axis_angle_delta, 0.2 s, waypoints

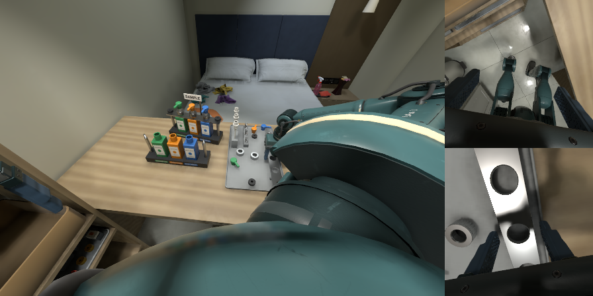R 241 -546 30, 1 1 -100, -76 -64 -1, 60. L 334 112 331, 0 0 -100, 0 -100 0, 110. Base. Head -45 45. Camera 87 -58 545, 50 -50 -71, -71 -71 0

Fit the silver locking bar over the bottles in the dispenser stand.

right position: 0.0 0.0 0.0; gripper: 3.3
left position: 0.0 0.0 0.0
base: 0.0 0.0 0.0
head: 0.1 0.0
